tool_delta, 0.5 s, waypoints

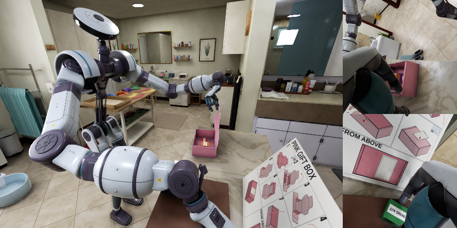R 125 549 263, 0 100 0, 72 0 -69, 31, tips 22 23 153, 22 93 155, 8 54 93. L 312 406 1080, 24 87 -42, 86 0 50, 17, tips 21 -32 153, 23 -84 155, 9 -54 93. Base. Camera 585, -1 38 93, 100 3 0

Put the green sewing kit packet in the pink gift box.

R500500508499500500474t502527495i504474495m500499496 L500500499500500500501t500500500i500501500m500500500 B500500500
